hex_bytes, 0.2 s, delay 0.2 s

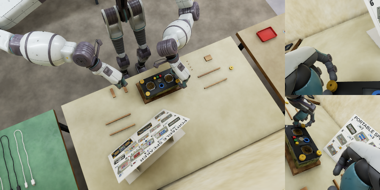R -153 993 395, 0 100 1, 85 1 -53, 15, tips 24 34 133, 26 83 135, 9 55 92. L 197 1109 448, 2 100 -2, -81 2 59, 2, tips 13 -42 133, 37 -74 136, 8 -55 90. Base. Camera 1185, -1 95 31, 100 1 0

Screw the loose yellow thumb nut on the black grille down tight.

800800800800800800E13800800800800800800800800800800800800800800800F407EF82A80180C7D780A800800800800800800
